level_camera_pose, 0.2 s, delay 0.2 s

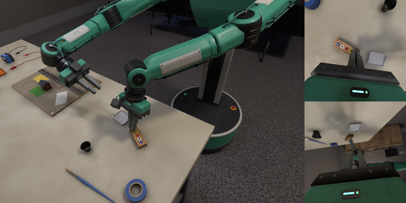R -242 417 514, 76 50 -42, 48 0 88, 18. L -104 511 405, -17 97 -19, -73 0 68, 3. Camera 557, -4 70 72, 100 6 0
R440604378576550458548500588018 L474628351483597481427500568003

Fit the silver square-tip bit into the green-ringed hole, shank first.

L474628351483597481427500568004
